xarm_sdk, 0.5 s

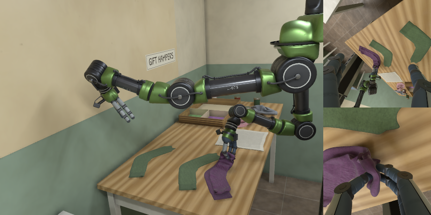R 363 -29 838, 1 2 -100, -33 -94 -2, 1, tips 0 -12 145, 12 5 147, -12 6 147. L 717 334 1147, -42 -22 -88, 76 -61 -21, 126, tips 0 75 145, 12 -74 146, -12 -74 146. Base. Camera 38 1170 1500, 49 -82 -29, -87 -48 -8
right.set_servo_cartesian([363.1, -28.9, 837.8, -178.7, -0.1, -19.1])
right.set_gripper_position(6)
right.move_thumb(0.0, -12.4, 145.0)
right.move_index(11.5, 5.1, 147.1)
right.move_middle(-11.5, 6.0, 146.9)
left.set_servo_cartesian([716.9, 333.7, 1147.1, -166.7, 25.3, 57.0])
left.set_gripper_position(850)
left.move_thumb(0.0, 75.4, 145.1)
left.move_index(11.5, -74.4, 146.4)
left.move_middle(-11.5, -73.7, 146.3)
base.move(0.0, 0.0, 0.0)

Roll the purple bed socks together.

right.set_servo_cartesian([365.4, -17.5, 915.3, -175.1, 0.1, -17.4])
right.set_gripper_position(0)
right.move_thumb(0.0, 12.4, 132.1)
right.move_index(11.5, -15.3, 135.8)
right.move_middle(-11.5, -13.5, 136.5)
left.set_servo_cartesian([717.0, 333.7, 1146.7, -166.7, 25.3, 56.9])
left.move_thumb(0.0, 75.0, 145.1)
left.move_index(11.5, -74.3, 146.5)
base.move(-0.1, -0.1, 0.0)
